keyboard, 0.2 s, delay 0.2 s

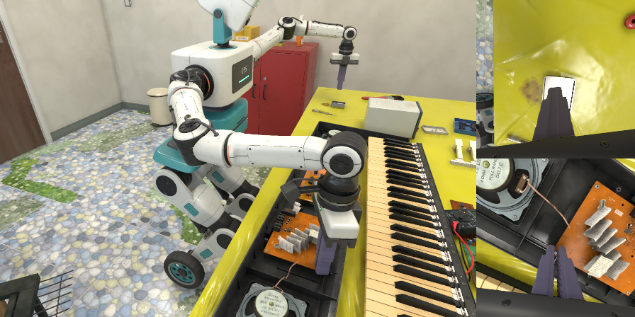R 170 480 399, 0 100 0, 4 0 100, 6. L 528 422 1485, 0 100 0, 99 0 -11, 0. Base. Camera 516, 0 50 87, 100 0 0

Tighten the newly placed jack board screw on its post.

R> x5
